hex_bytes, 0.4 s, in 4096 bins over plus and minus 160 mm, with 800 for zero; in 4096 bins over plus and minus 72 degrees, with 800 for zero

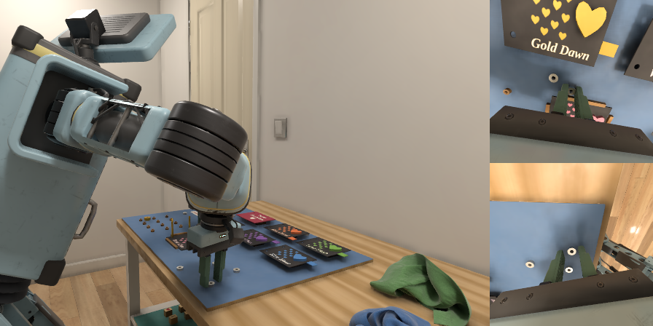R -71 332 719, -9 99 9, -70 0 -72, 27. L -127 335 1058, 0 100 1, 52 1 -85, 13. Base. Camera 358, 0 11 99, 100 -1 0

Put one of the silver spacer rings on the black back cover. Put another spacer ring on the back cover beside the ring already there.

7FB7FF816800800800FF4800800800800800800FFF800800800
